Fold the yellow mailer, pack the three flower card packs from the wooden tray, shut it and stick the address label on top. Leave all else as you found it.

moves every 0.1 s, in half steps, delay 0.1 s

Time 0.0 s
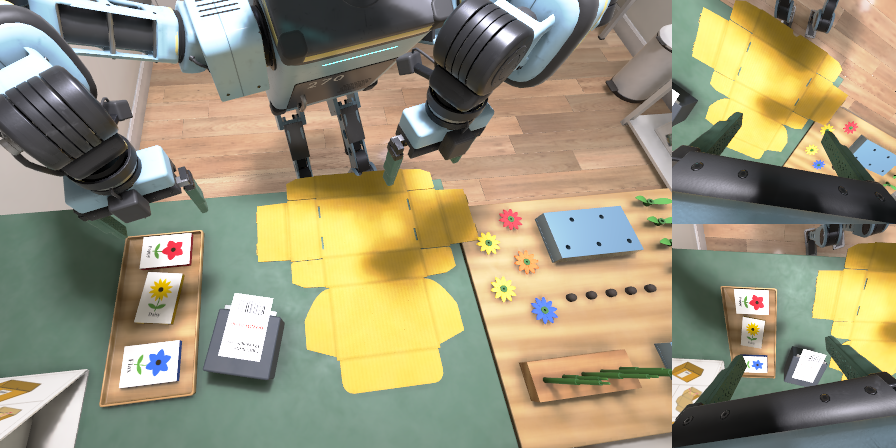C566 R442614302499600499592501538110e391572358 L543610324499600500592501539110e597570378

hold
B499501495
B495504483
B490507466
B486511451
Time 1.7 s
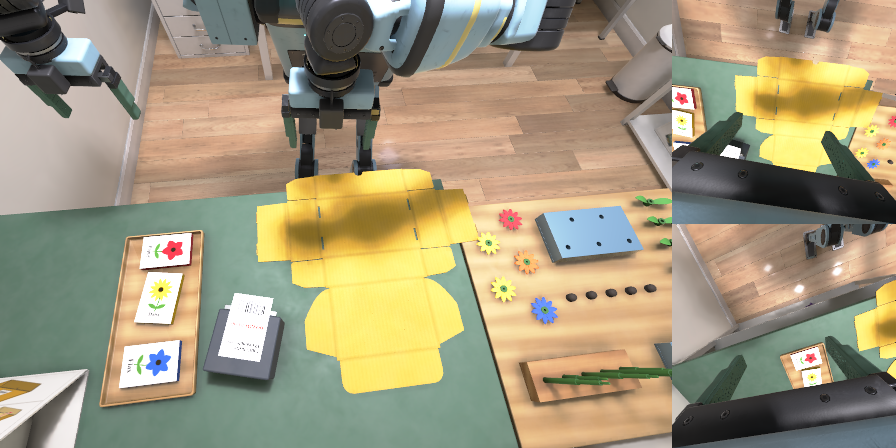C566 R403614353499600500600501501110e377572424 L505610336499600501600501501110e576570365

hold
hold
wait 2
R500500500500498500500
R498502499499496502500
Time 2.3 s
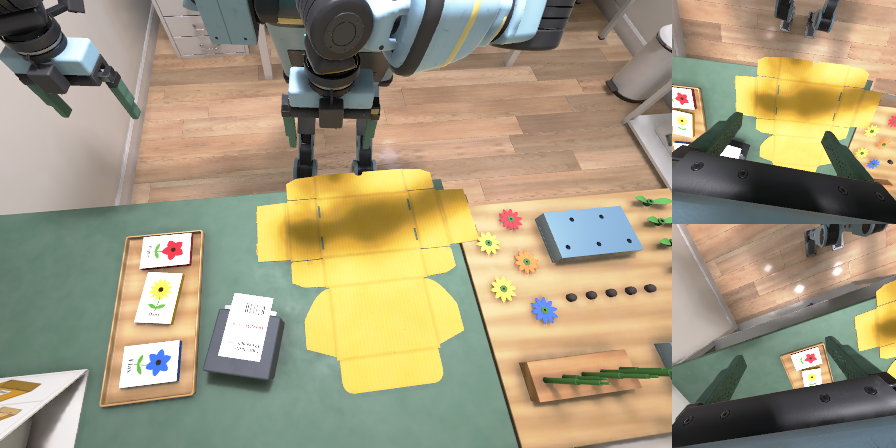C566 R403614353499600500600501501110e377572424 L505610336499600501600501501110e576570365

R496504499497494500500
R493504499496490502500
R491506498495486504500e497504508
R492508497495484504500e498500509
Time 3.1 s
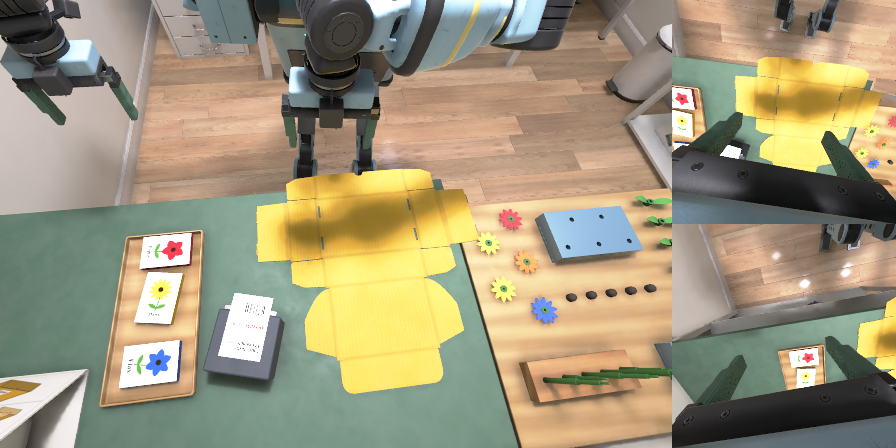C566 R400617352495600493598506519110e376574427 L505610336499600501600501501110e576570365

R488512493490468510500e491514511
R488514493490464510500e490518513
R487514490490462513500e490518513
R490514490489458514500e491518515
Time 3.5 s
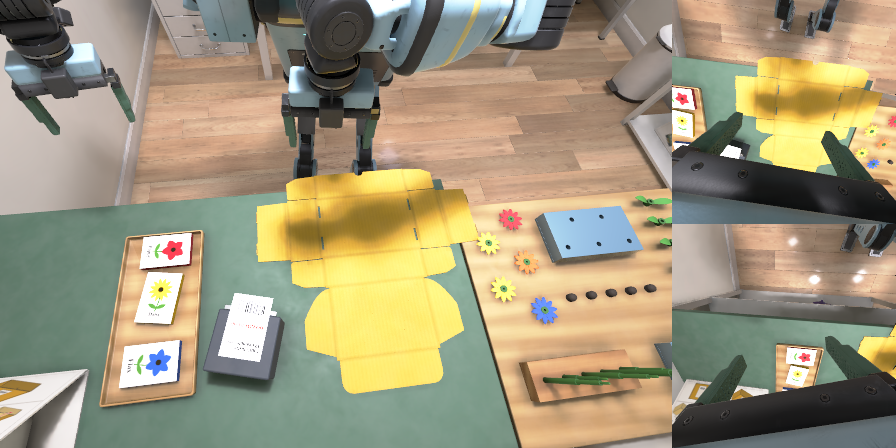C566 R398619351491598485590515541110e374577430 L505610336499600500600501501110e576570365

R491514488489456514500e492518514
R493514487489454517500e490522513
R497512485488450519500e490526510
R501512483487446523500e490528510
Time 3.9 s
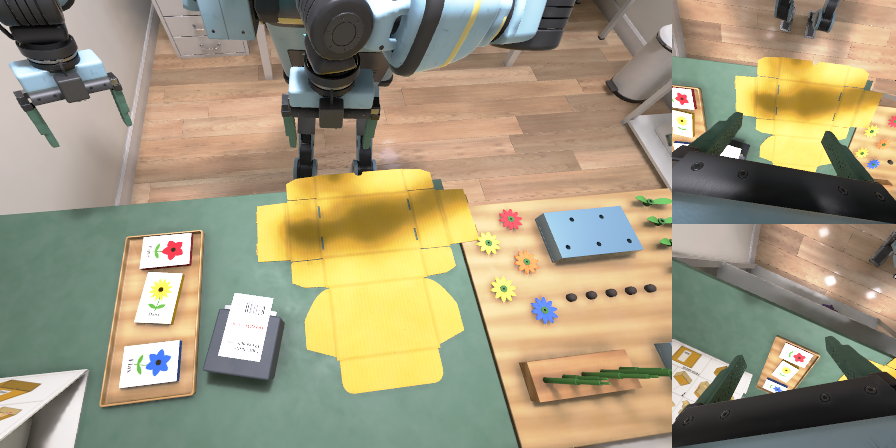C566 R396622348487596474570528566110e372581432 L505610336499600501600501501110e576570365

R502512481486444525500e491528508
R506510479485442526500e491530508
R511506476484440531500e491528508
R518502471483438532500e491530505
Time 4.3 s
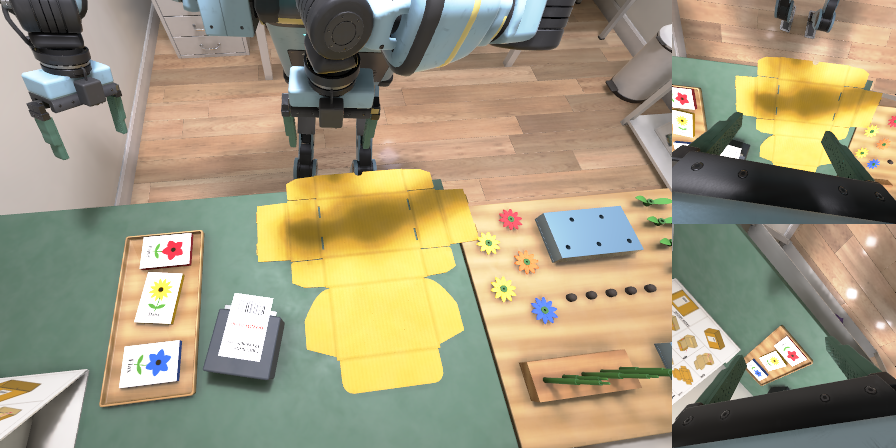C566 R396625344484589458531545584110e370588435 L505610336499600500600501501110e576570365

R524498466479436534500
R532490459472434539500
R543478447463432545500e492542494
R557458436450430545500e493554487
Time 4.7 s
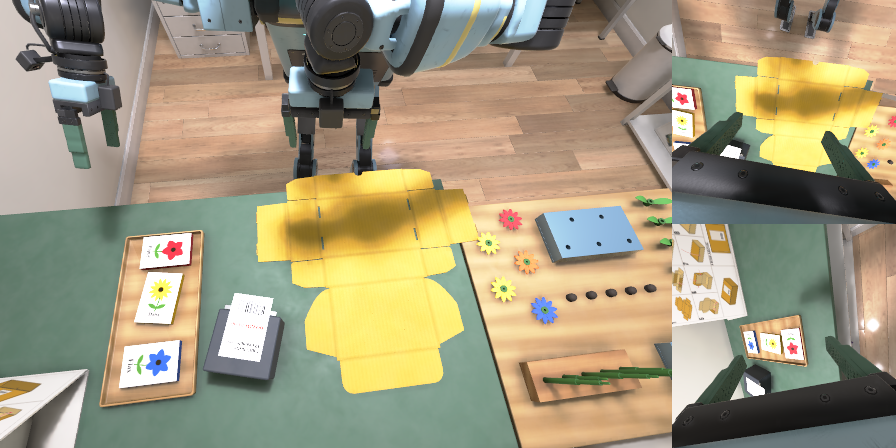C566 R401624337486577438478559578110e368595435 L505610336499600501600501501110e576570365

R569438427439434539500e493556482
R569422430435446528500e496546479
R567416443437456517500
R563412455439462506500
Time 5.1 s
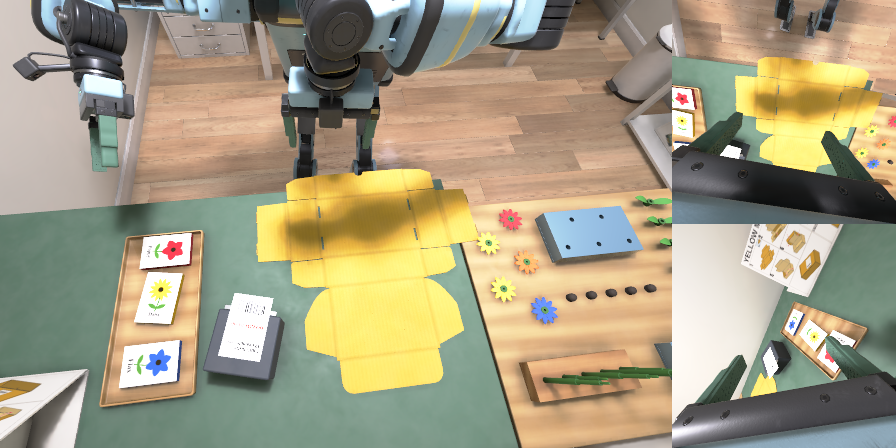C566 R415612322504543410432567529110e367606431 L505610336499600501600501501110e576570365

R561412467442464500500
R560418481446466498500e501528476
R562424495447464500500e502524481
R564432509450462502500e504520478
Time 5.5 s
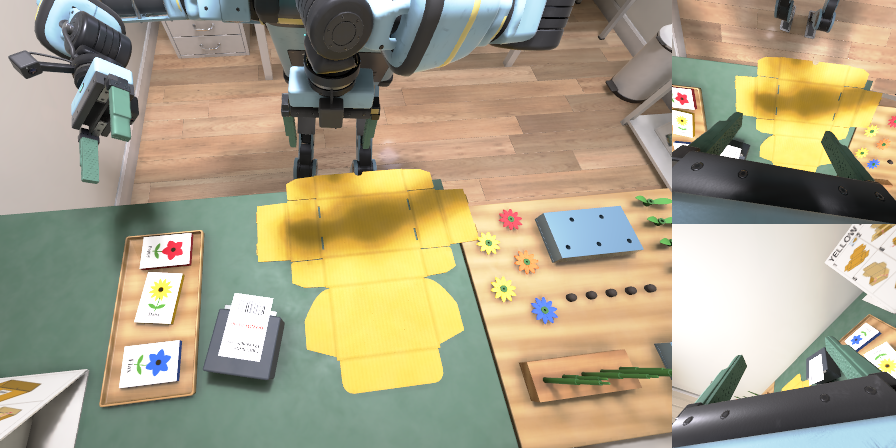C566 R428594315529503404428566480110e367613426 L505610336499600500600501501110e576570365

R571444522453458509500e506522476
R579452536454458517500e504520475
R585466551454456523500
R589482564452456529500
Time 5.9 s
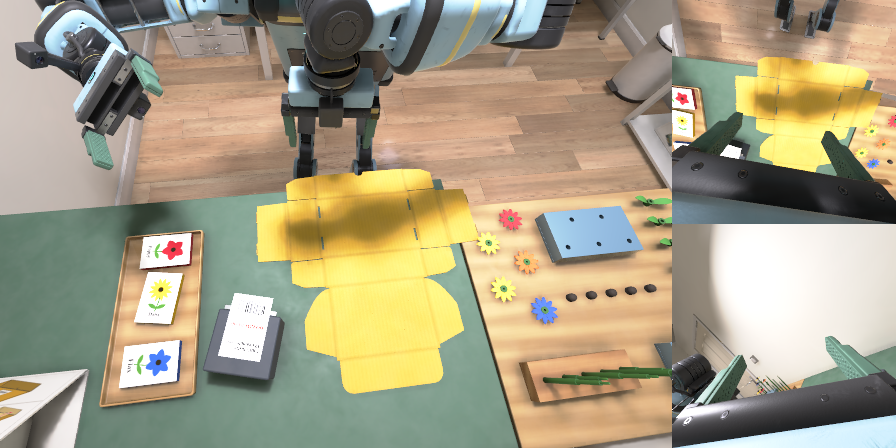C566 R444581319557475421436546439110e368617421 L505610336499600500600501501110e576569365

R590496573451456538500e508510471
R590514580449456544500e509506469
R588532586449456549500
R580548590447458552500
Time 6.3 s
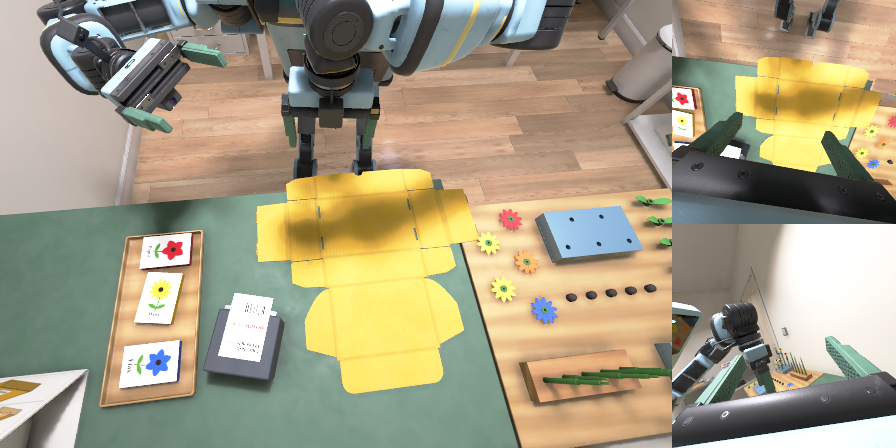C566 R464580334585473455454503411110e370619415 L505610336499600500600501501110e576569365

R566564584448460554500
R550576576450460555500e506488472
R536586568452462559500e509476472
R520588556455464559500e507478475
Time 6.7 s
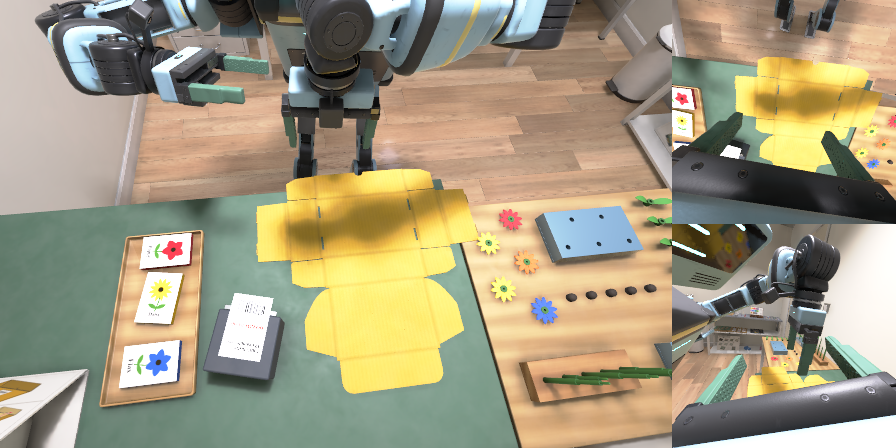C566 R479593352599500489490456411110e371618409 L505610336499600500600501501110e576570365

R505588542459466557500e510476475
R491590531462470556500e511478476
R478584521464472553500e510478480
R470578512468474551500e506482482
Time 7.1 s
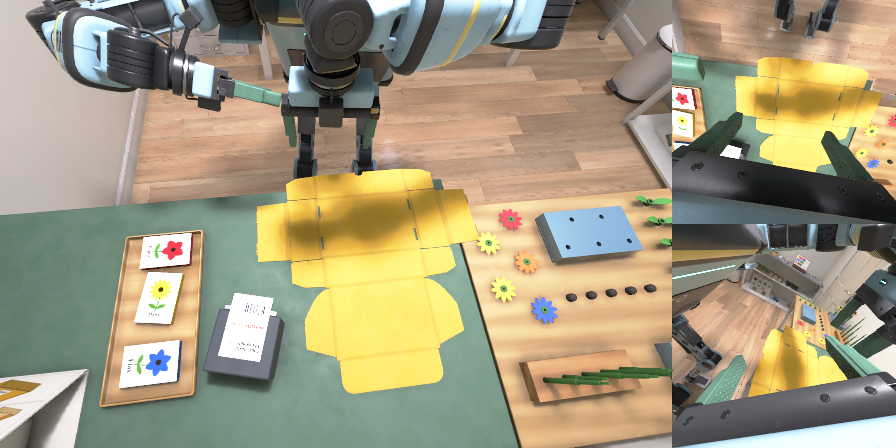C566 R481612361591541506534436431110e373613404 L505609336499600500600501501110e576569365

R462568503471478551500e508478483
R457560497474482550500e507478485
R455548490476484547500e509472485
R451542488479484544500e509480485
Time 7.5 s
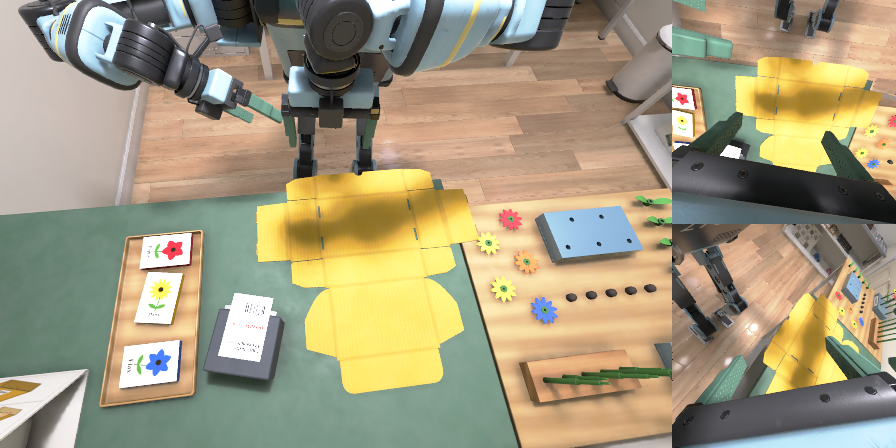C566 R473627362568573507567442453110e375608401 L505609336499600500600501501110e576570365

R451532485479486540500e509482489
R454526484482490537500e506480492 Le502500501
R457518484484492533500e504480495
R460512487488494529500e506482495
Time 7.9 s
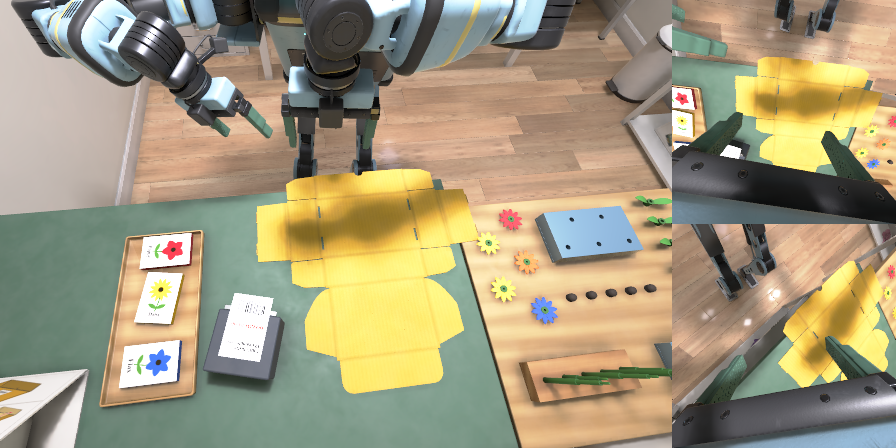C566 R463634359542591500586460468110e376604399 L505610336499600500600501501110e576569365

R465508486490496525500
R471506488491496521500
R476504492492496517500
R482502494495498514500
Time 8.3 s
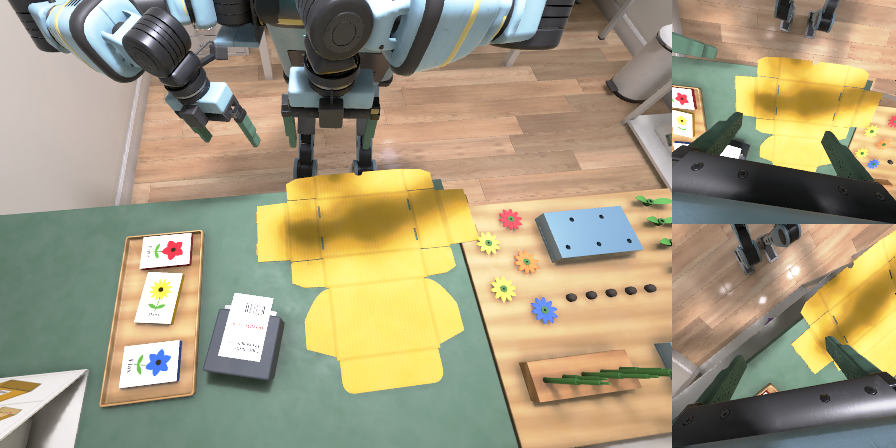C566 R455636356524597494593475474110e377601398 L505610336499600500600501501110e576570365

R488500496497500508500
R494500498499500504500
hold
hold
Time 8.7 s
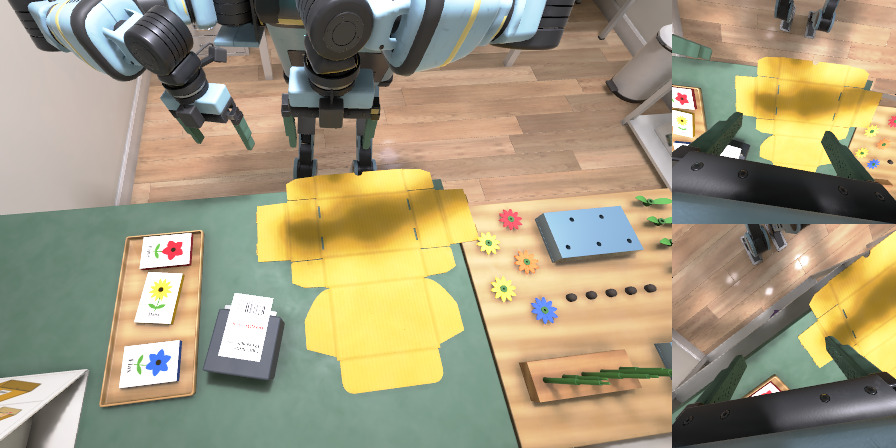C566 R452637356518598492595481475110e377601397 L505610336499600500600501501110e576570365

hold
L506502499500498500500
L514506498502496501500e518512493
L525510497504492505500e534522489
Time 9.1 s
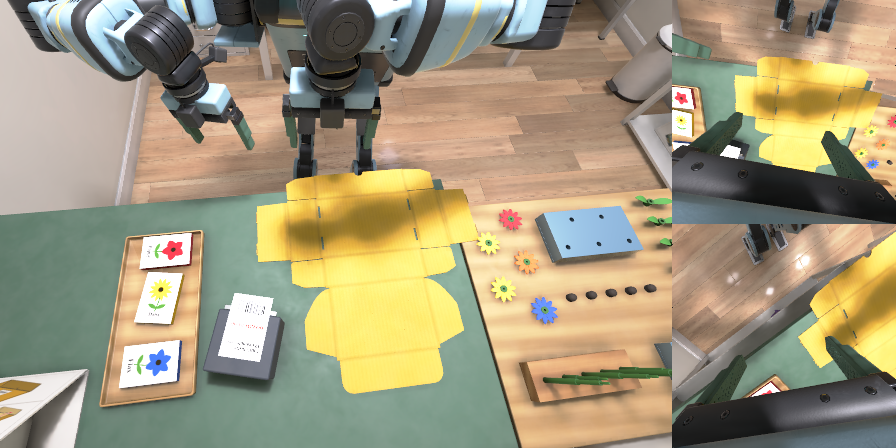C566 R452637356517598492595481475110e377601397 L506610336499600501600501502110e576570365

L536514495504490505500e545530487
L548520494505486506500e555536487
L556524496505482506500e567548489
L566528496504478508500e575552492
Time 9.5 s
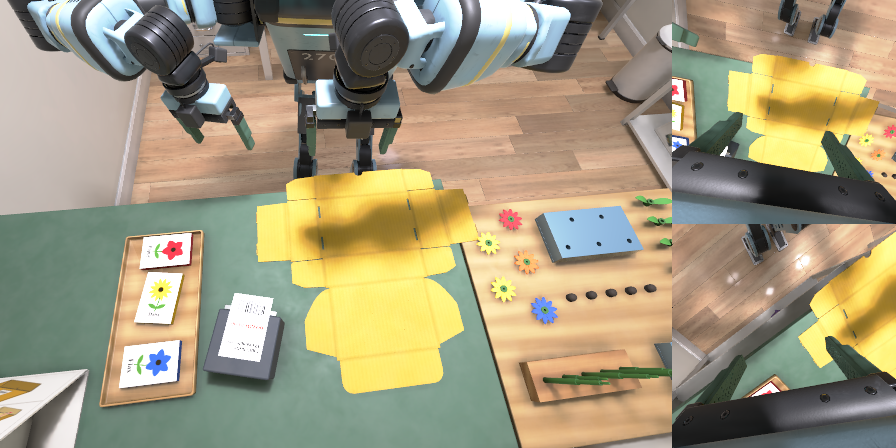C566 R452637356517598492595481475110e377601397 L514613335495600504599505511110e585576363

L576532496504476508500e582558498
L584534496503472510500e586566503
L591536500501468508500e593572514
L596540503499466504500e593572524
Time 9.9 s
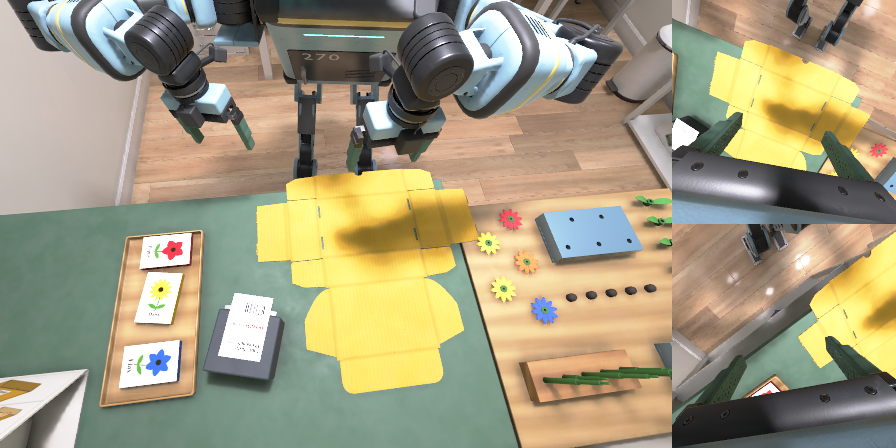C566 R452637356518598492595481475110e377601397 L531620334487599504595511530110e603588362

L598542508498464503500e591568533
Re502494501 L600540512498462503500e587564545
L600538514496460502500e580560550
L595538518496462499500e574554555
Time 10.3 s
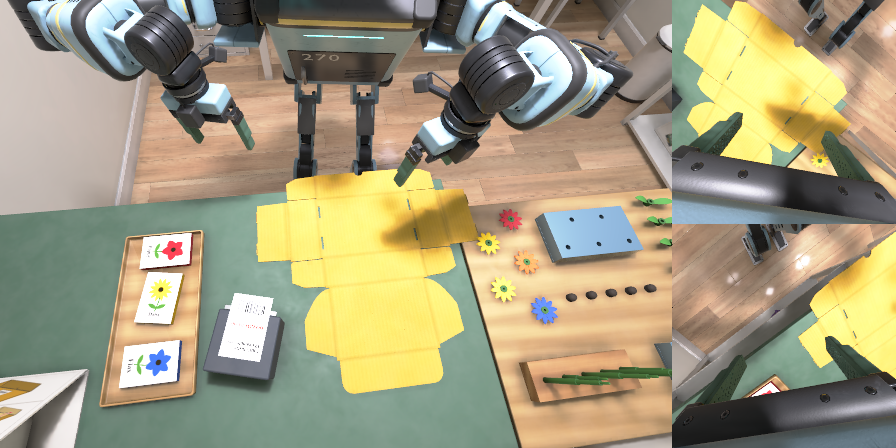C566 R452636356517598492595481475110e377601397 L553629336484599498583514554110e623603369

R500502500 L588536523495464496500e566548556
L580530524494466495500e557536557
L571524522494470495500e548524555
L560518521494474495500e539520548
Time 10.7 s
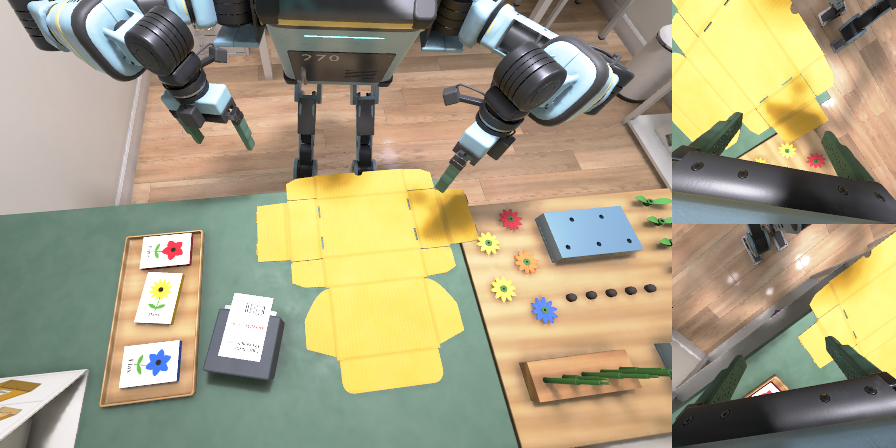C566 R452637355517598492595481475110e377601397 L571636340487599490566516574110e637613381

L550518521496478495500e529514540
L535512517496484495500e521510529
L521504509498490496500
L509504505
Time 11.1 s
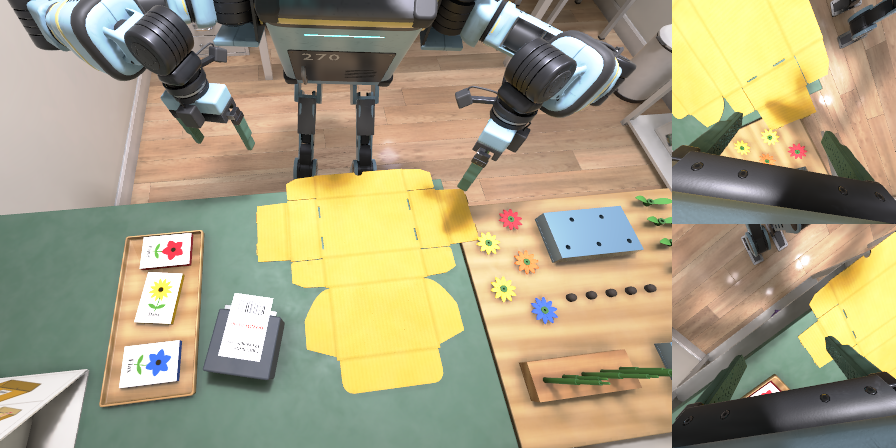C566 R452637356517598492595481475110e377600397 L581639344493599485555517582110e644616390

L503500500500498500500
hold
L500500500
L500500500500500500489
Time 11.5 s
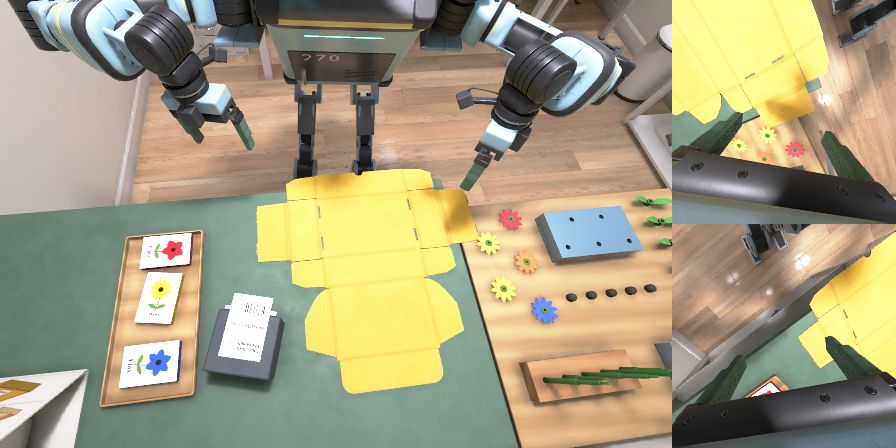C566 R452637356517598492595481475110e377600397 L582640344493599485554516583110e645617391

R526512477493496502500 L494512478501480506500e498496496
R562530439484492505496 L487532442499446514487e491500488
R589542415479490507500 L483546414497422520500e481514475
R597544408477490507500 L483552408497416523490e475526470
